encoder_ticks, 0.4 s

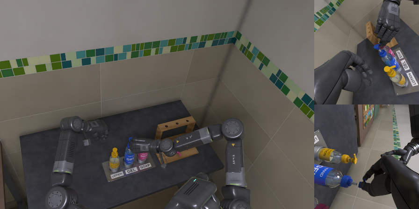R joints 118 27 -128 112 10 -26 45, 534 -1 240, 82 3 -57, 0 100 6, 0, tips 16 38 125, 16 57 126, 7 44 64, -10 43 57, -22 41 52. L joints 83 32 -57 62 104 -81 -50, 585 149 286, 6 -15 -99, -20 97 -16, 3, tips 15 -38 124, 24 -56 125, 6 -56 126, -10 -40 66, -21 -39 59. Torso joints 351. Base. Camera -199 357 1382, 60 -37 -71, -40 -91 13
3390,2355,588,3325,2160,1752,2560,0,16,38,125,16,57,126,7,44,64,-10,43,57,-22,41,52,2990,2409,1405,2755,3237,1124,1478,3,15,-38,124,24,-56,125,6,-56,126,-10,-40,66,-21,-39,59,351,0,0,2048

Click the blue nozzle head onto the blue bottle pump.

3390,2358,587,3325,2159,1754,2560,0,17,46,122,17,50,123,7,44,64,-10,43,57,-22,42,52,2990,2409,1405,2754,3237,1124,1477,3,16,-38,125,23,-55,126,6,-56,126,-10,-40,67,-21,-39,59,351,0,0,2048
